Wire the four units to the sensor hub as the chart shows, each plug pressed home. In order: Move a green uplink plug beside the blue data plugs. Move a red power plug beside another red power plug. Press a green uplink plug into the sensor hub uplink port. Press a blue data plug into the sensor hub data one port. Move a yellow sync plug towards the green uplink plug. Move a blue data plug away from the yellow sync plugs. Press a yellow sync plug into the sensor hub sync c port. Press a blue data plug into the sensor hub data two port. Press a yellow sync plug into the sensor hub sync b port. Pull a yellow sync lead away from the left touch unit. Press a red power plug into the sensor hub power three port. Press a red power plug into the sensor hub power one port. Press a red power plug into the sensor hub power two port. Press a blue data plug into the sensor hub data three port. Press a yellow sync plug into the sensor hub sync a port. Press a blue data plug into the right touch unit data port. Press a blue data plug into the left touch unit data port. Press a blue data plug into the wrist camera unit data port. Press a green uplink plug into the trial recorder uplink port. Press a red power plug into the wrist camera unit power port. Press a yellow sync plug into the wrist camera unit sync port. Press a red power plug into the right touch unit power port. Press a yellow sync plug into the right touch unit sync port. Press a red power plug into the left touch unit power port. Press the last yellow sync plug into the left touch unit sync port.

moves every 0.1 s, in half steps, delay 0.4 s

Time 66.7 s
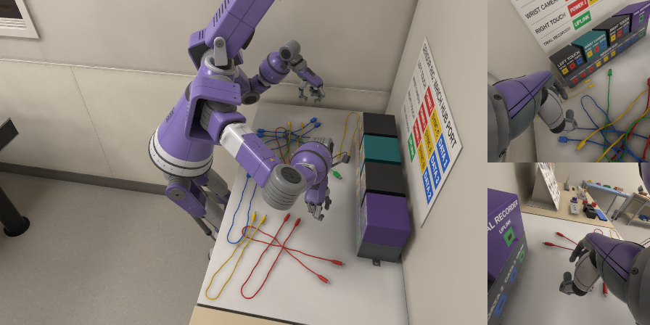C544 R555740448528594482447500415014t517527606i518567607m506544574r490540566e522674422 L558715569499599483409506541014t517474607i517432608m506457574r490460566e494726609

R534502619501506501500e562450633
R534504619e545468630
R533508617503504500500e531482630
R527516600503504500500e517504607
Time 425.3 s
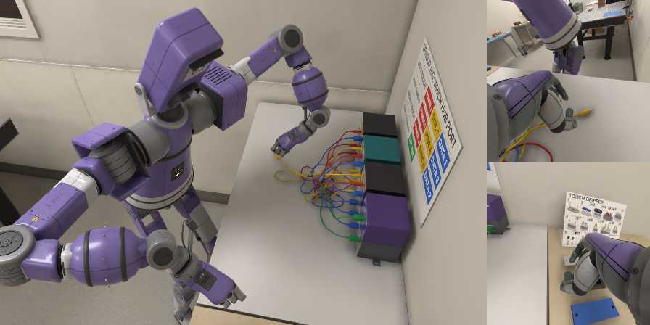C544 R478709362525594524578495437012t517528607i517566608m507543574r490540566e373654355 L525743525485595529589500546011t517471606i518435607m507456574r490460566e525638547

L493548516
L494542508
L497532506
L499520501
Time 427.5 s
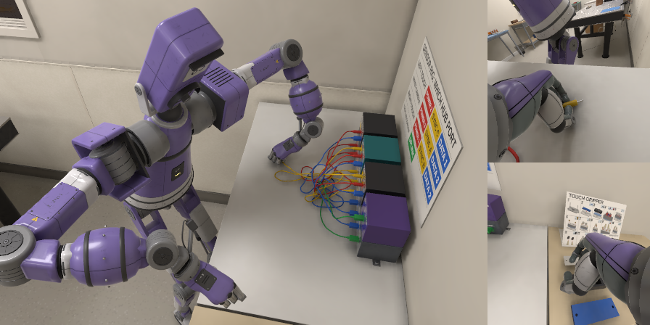C544 R478709362525594524578495437012t517528607i517566608m507543574r490540566e373654355 L522759531485594529589500545000t518465605i519444607m507456572r490460564e526652550

L500494500m500500497r500499497
L500484500
L500464500501504499500m500500497r500499498
L501438501501506499500
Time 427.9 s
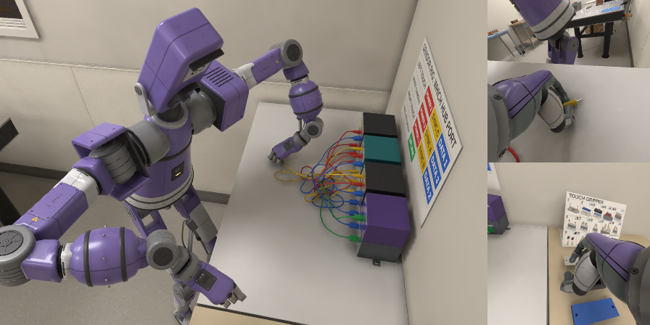C544 R478709362525594524578495437012t517528607i517566608m507543574r490540566e373654355 L522759531485594529589500545000t518464606i519444607m507456569r490460561e526652550

L507410501501516499500
L516388504500528500500m500499498r500499499
L528388508501544499500
L544404513503556497500
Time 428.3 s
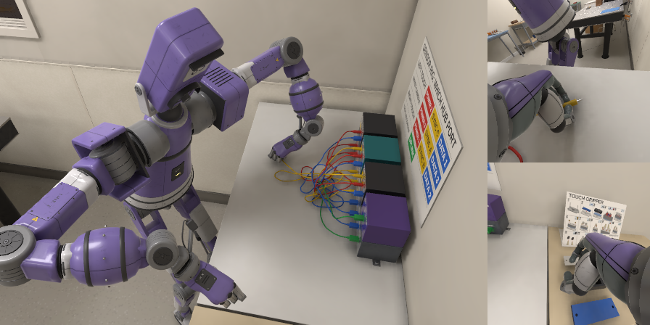C544 R478709363525594524578495437012t517528607i517566608m507543574r490540566e373654355 L522753531486594530590500544000t518464606i519444608m507456565r490459557e526644548

L555432515504564499500
L562458520504568499500
L565478523503568497500
L567488521501566496500
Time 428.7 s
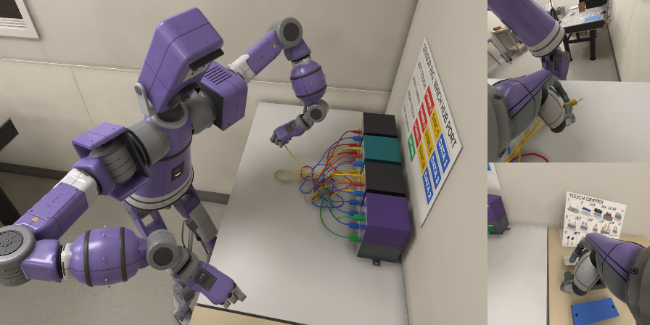C544 R478709362525594524578495437012t517528607i517566608m507543574r490540566e373654355 L525734532493594532596498526000t518464606i519444608m507455563r490458557e523628543

L568492523501568496500
L567496521500566494500
L568498523500566494500
L567500524500568494500
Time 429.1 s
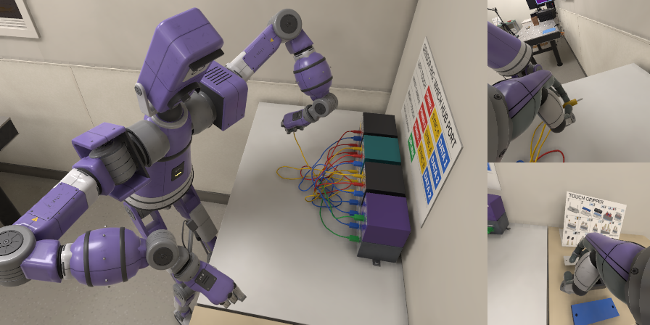C544 R478709362525594524578495437012t517528607i517566608m507543574r490540566e373654355 L538724536510594533598496480000t518464606i519444608m507455563r490457556e523622539

L565502523499566496500
L568502523497568494500
L571502523497566494500
L572504521496566496500
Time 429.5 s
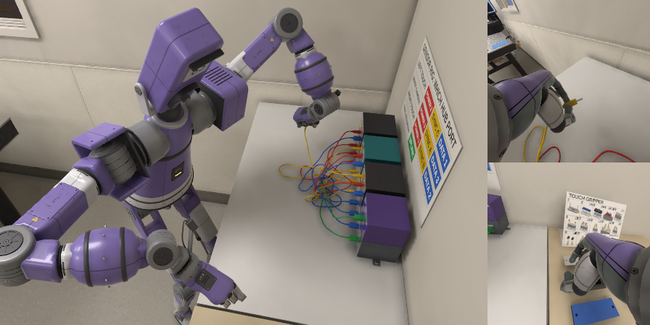C544 R478709362525594524578495437012t517528607i517566608m507543574r490540566e373654355 L555723540529593522574493433000t518464606i519444608m507455563r490457556e523620537

L575508521496564496500
L575514518496562496500
L574520514497556497500
L569524507496546499500
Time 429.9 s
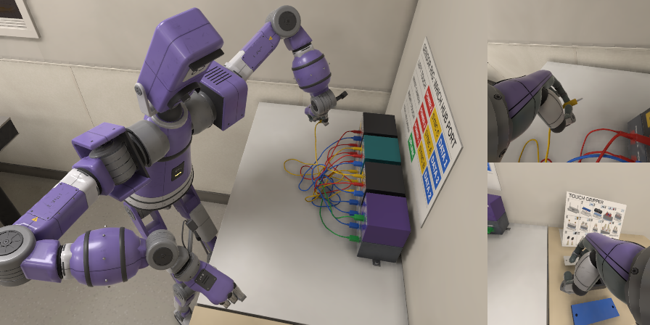C544 R478709362525594524578495437012t517528607i517566608m507543574r490540566e372654355 L570723544538592504534490406000t518464606i519444608m507455563r490457556e520618538

L555524504496534499500
L537520500497520497500
L521514499499510499500
hold
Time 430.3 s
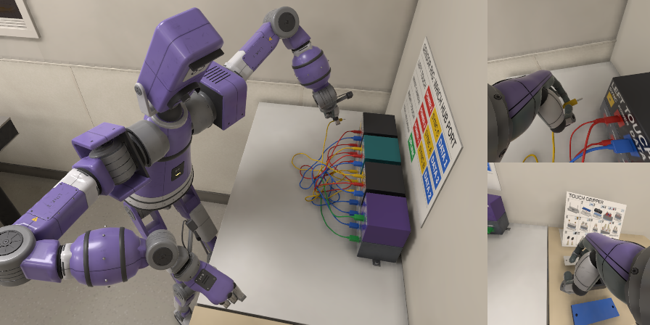C544 R478709362525594524578495437012t517528607i517566608m507543574r490540566e372654355 L583726546538592488496488401000t518464606i519444608m507455563r490457556e520621541

hold
hold
hold
L507502501503502508500
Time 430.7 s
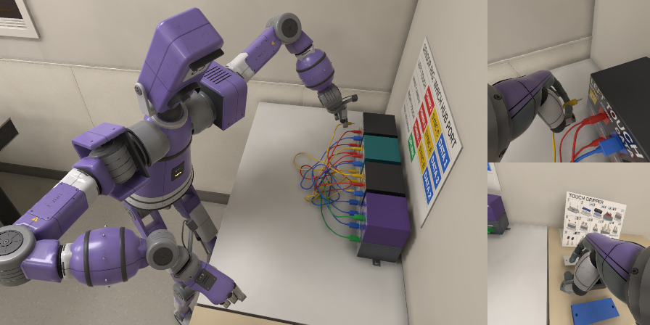C544 R478709362525594524578495437012t517528607i517566608m507543574r490540566e373654355 L592730546535591479479486403000t518464606i519444608m507455563r490457556e523627543

L516504499504504516500
L518504496504504521500
L517502497504504521500
L513500499503502514500
L510500499
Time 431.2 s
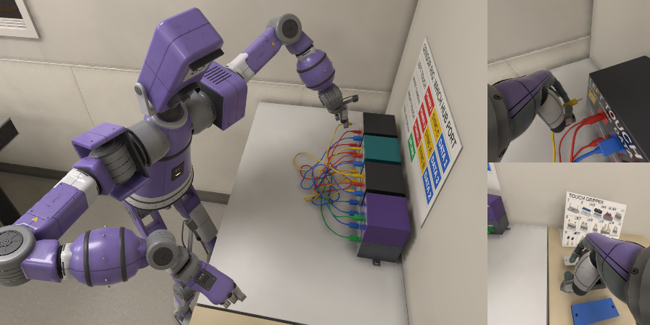C544 R478709363525594524578495437012t517528607i517566608m507543574r490540566e373654355 L593730546531593480479487403000t518464606i519444608m507455563r490457556e524628542

L507498499
L508498497
L510500499
L510500499
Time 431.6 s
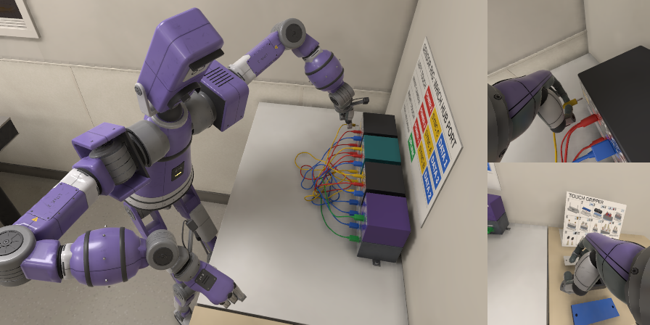C544 R478709362525594524578495437012t517528607i517566608m507543574r490540566e373654355 L595731545520596482478487403000t518464606i519444608m507455563r490457556e526631541

hold
hold
hold
L508498500500492500500
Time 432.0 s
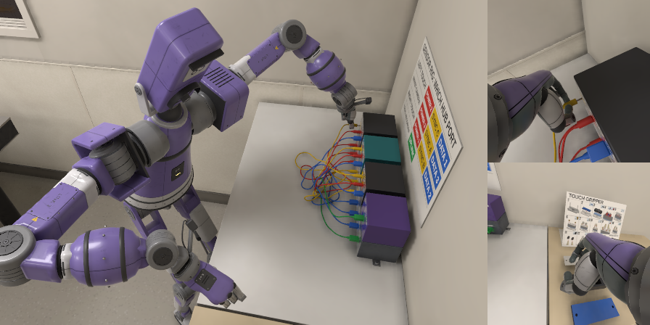C544 R478709362525594524578495437012t517528607i517566608m507543574r490540566e373654355 L597731545520596482478487403000t518464606i519444608m507455563r490457556e527631541

L514496497500482500500
L520496497500480500500
L520498497500484500500
L523498497499492499500
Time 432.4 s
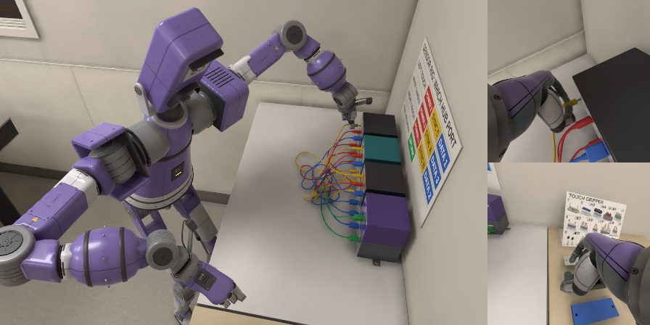C544 R478709362525594524578495437012t517528607i517566608m507543574r490540566e373654355 L597731545520596482479487403000t518464606i519444608m507455563r490457556e527632541

L524496496499496499500
L521496496
hold
hold
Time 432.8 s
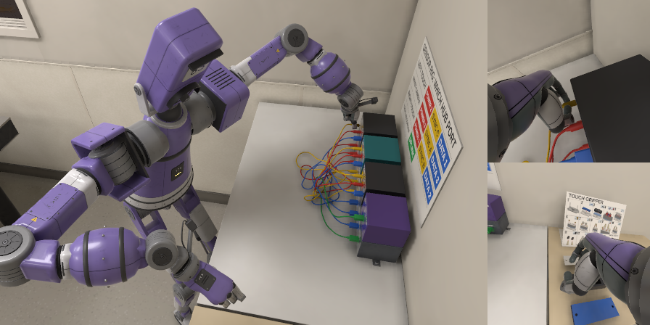C544 R477709362525594524578495437012t517528607i517566608m507543574r490540566e373654355 L599730544521597485491487401000t515463606i519444608m507455563r490457556e529635540

hold
hold
L506496500t503489494i502512493
L497496500t500499500i500501500
